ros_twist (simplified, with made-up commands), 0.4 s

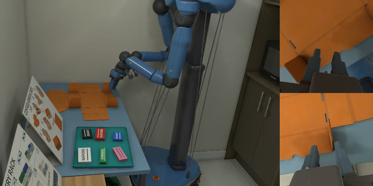R 374 -151 895, 63 2 -77, 1 -100 -1, 32. L 409 -18 897, 31 -8 -95, -70 -69 -17, 25. Base. Camera 703 1742 1648, -24 -88 -40, -97 23 9

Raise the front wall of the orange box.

right_twist: {linear: {x: 0.000, y: -0.019, z: -0.023}, angular: {x: -0.03, y: -0.38, z: 0.00}}
right_gripper: {position: 0.032}
left_twist: {linear: {x: -0.014, y: -0.070, z: -0.004}, angular: {x: 0.19, y: -0.55, z: -1.23}}
left_gripper: {position: 0.036}
cmd_vel: {linear: {x: 0.000, y: 0.000}, angular: {z: 0.000}}
